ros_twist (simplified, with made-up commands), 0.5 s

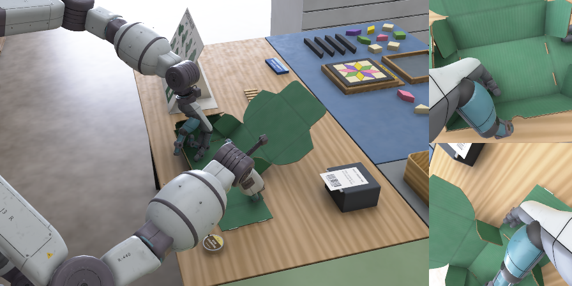R 764 -160 93, 21 94 -28, 35 -34 -87, 119, tips 21 -24 146, 29 140 148, 6 141 149. L 663 29 42, -56 -35 -75, -78 -9 62, 41, tips 22 -13 153, 22 -95 154, 9 -54 93. Base. Camera 301 -1141 941, 29 76 -58, 92 -38 -4

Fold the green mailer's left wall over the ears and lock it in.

right_twist: {linear: {x: -0.110, y: -0.010, z: 0.048}, angular: {x: 0.12, y: -0.06, z: 0.13}}
right_gripper: {position: 0.119}
right_thumb: {thumb_x: 0.000, thumb_y: 0.000, thumb_z: 0.000}
right_index: {index_x: 0.000, index_y: 0.000, index_z: 0.000}
right_middle: {middle_x: -0.002, middle_y: -0.006, middle_z: 0.003}
left_twist: {linear: {x: 0.001, y: -0.001, z: -0.014}, angular: {x: 0.00, y: 0.00, z: 0.00}}
left_gripper: {position: 0.038}
left_thumb: {thumb_x: 0.001, thumb_y: -0.006, thumb_z: -0.001}
left_index: {index_x: -0.002, index_y: -0.012, index_z: 0.001}
left_middle: {middle_x: 0.000, middle_y: 0.000, middle_z: 0.000}
cmd_vel: {linear: {x: 0.000, y: 0.000}, angular: {z: 0.000}}
